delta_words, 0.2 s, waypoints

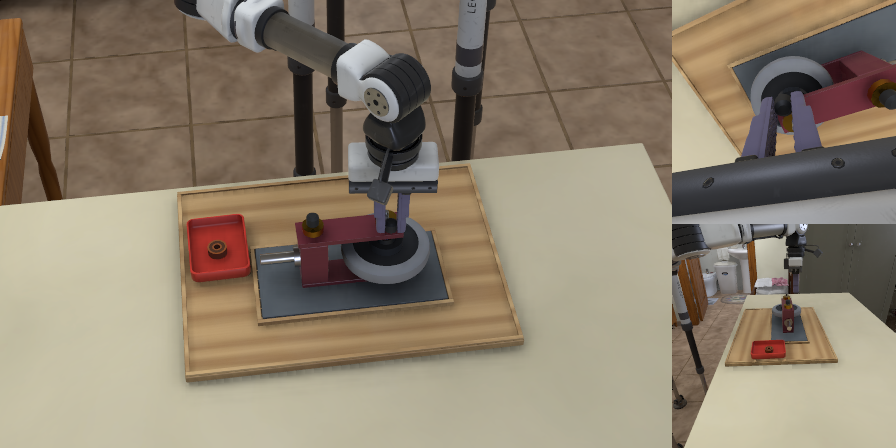R 60 1068 1016, 0 100 -2, -100 0 0, 16. Base. Camera 1227, -1 73 69, 100 1 0

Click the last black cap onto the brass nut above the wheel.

R left 3 up 23 away 32 tipaway 0 close 16 B500500500
